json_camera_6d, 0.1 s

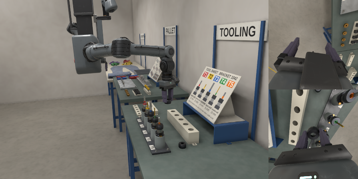R 204 62 1307, 5 97 24, -78 19 -60, 41. L -339 -203 2242, 5 97 25, 97 1 -26, 94. Base. Camera 1446, -5 -97 -25
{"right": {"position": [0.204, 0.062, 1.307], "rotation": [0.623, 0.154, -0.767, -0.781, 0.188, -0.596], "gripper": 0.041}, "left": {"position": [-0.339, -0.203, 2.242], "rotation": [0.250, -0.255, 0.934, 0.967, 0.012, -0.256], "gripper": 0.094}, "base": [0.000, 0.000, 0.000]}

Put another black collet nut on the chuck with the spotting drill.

{"right": {"position": [0.185, 0.047, 1.354], "rotation": [0.713, 0.130, -0.689, -0.698, 0.215, -0.683], "gripper": 0.031}, "left": {"position": [-0.339, -0.204, 2.242], "rotation": [0.250, -0.255, 0.934, 0.967, 0.012, -0.255], "gripper": 0.094}, "base": [0.000, 0.000, 0.000]}
